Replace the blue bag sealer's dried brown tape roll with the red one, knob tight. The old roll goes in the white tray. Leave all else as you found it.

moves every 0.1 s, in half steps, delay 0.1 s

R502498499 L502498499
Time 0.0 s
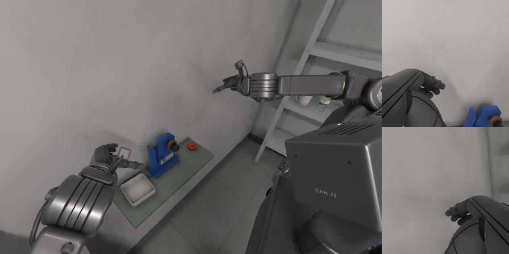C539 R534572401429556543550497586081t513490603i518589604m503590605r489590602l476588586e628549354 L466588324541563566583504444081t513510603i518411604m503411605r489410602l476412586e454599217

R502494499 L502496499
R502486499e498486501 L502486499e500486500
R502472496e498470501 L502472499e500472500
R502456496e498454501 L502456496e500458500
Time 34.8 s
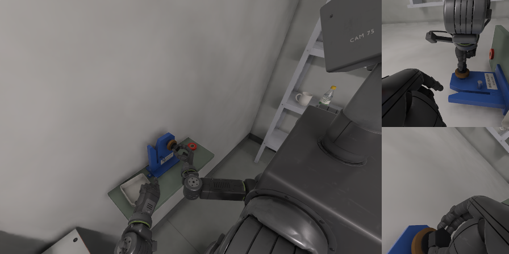C539 R497645389425500566566492575023t515520604i520556605m505556605r492534550l482533545e587644342 L472644334458550576443550435061t513511603i513411604m505464563r491466555l482468550e489614216

R503502500601500410500t498520494r500501498l500501499e522502507
R503502500602500409500
R503502500602500409500
R504502502601500410500
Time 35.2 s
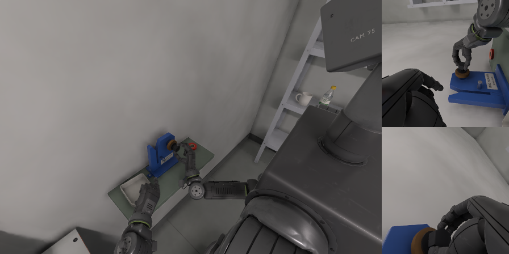C539 R496645388425500566541421546023t515520604i520556605m505556605r492535548l482534544e590644344 L472644334458550576443550435061t513511603i513411604m505464563r491466555l482468550e489614216

R504502502601500410500
R506502501601500410500t497518494r500501499l500501499e573486580
R506502501601500410500
R505502504601500410500
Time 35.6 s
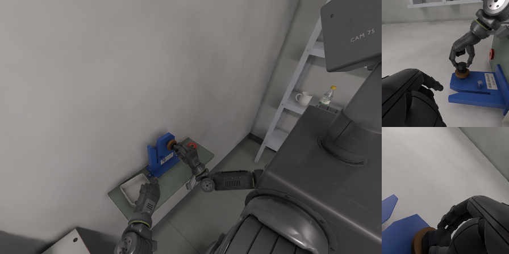C539 R496645388425500567488401487023t514521604i520557605m505557605r492535547l482535543e601643356 L472644334458550576443550435061t513511603i513411604m505464563r491466555l482468550e489614216

R505502504602500409500
R507500503602498409500
R507500503601498410500t498516495i499489497m500490496
R506498501601500410500
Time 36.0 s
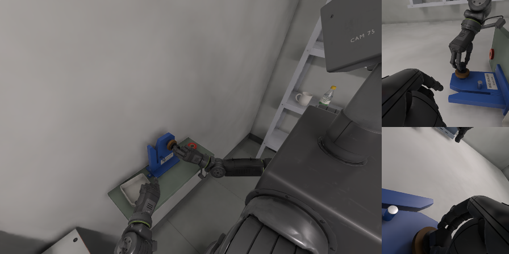C539 R496646388425500567444447437023t513522604i520557605m505558605r492536547l482535543e613639367 L472644334458550576443550435061t513511603i513411604m505464563r491466555l482468550e489614216

R506498501601500410500
R506498501602500409500
R507498503599500408500e478506500
R507498503601502410500
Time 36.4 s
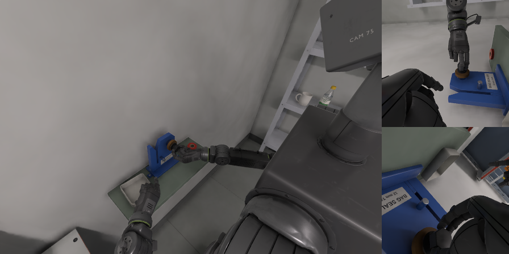C539 R496646388425499566436528428023t512521604i520556605m505557605r492536547l482535543e618637369 L472644334458550576443550435061t513511603i513411604m505464563r491466555l482468550e489614216

R506498501599502411500
R504498502599502411500e424510507
R506498501598502410500
R504498499598502410500t501518495i499492498m500490497e411512484
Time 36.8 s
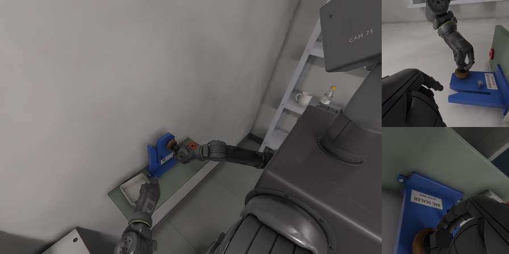C539 R497646388425499566470590467023t511521604i520556605m505557605r492536547l482535543e609638370 L472644334458550576443550435061t513511603i513411604m505464563r491466555l482468550e489614216

R503498500597502412500e419522440
R503498498582502425500e437528400
R503498498564502441500e457524393
R507500495543502460500e475516420
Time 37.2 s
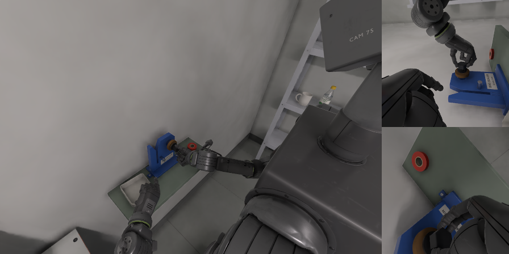C539 R497645389425499566519596522023t511521604i520556605m506557605r492536547l482535543e595642362 L472644334458550576443550435061t513511603i513411604m505464563r491466555l482468550e489614216

R508500494526502474500t503518495i499491497e489508446
R508502494514500488500e497504471
hold
hold
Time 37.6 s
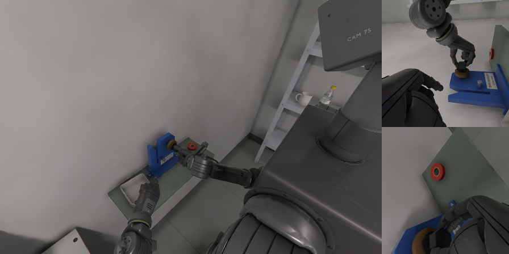C539 R497645388425500566533587537023t512521604i520556605m506557605r492536547l482535543e592644351 L472644334458550576443550435061t513511603i513411604m505464563r491466555l482468550e489614216

hold
R508502497495500503500t501514496i499493498m499492497
R504502499493500507500t500505499i500498499m500497499
R503500500491500509500t500499500i500501500m500501500
R503500500488500511500t500499500i500502500m500501500
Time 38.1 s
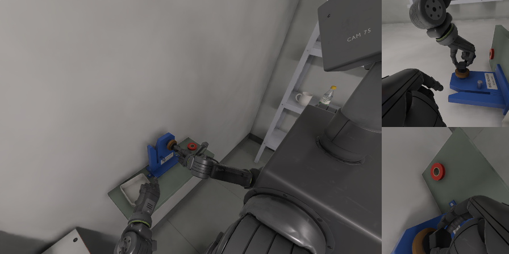C539 R497645388425500566532587536024t512520604i520556605m505557605r492536547l482535543e592644351 L472644334458550576443550435061t513511603i513411604m505464563r491466555l482468550e489614215

R501502502476500522500t501498500i500502500m500502500
R501502502459500536500t501498500i500502500m500502500
R501502502437500556500t501495500i500506500m500506500r500499501l500500501e535500519
R503500500418500575500t501489500i500511501m500511500r500498503e555494544
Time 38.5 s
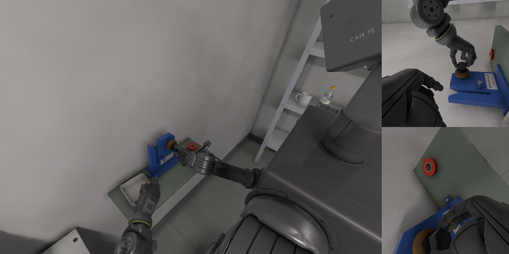C539 R497645388425500566521595524029t512517604i520559605m506560606r492536547l482535543e593644350 L472644334458550576443550435061t513511603i513411604m505464563r491466555l482468550e489614216

R503500500406500585500t501488499i500511500r500499505l500498504
R504498499401500589500t501493500r500499504l501497504
R503498498399498590500t500498500l501498505e572492506
R503498498399498590500r500501503l500500503
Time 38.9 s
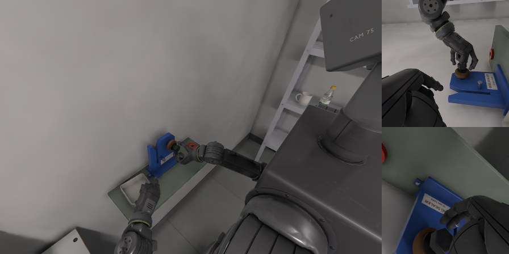C539 R497646389425500567475592472051t513507604i520570605m506570606r492534551l482533546e604643355 L472644334458550576443550435061t513511603i513411604m505464563r491466555l482468550e489614216

R502498499399498593500t500502500r500500504l500500502
R503496500399500593500r500500503
R504496502398500591500l500500501
R506500505398502588500
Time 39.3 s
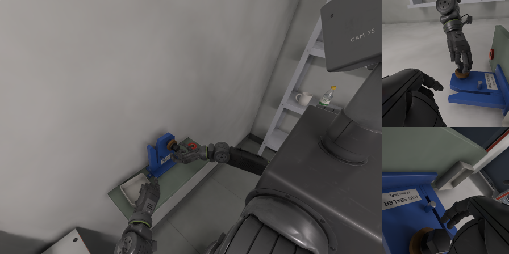C539 R496645387425499566438534429051t513508604i520571605m506571606r492534555l482533549e615640359 L472644334458550576443550435061t513511603i513411604m505464563r491466555l482468550e489614216

R510506510400502587500
R510506510400502587500
R509502506401500589500
R504500499402500590500
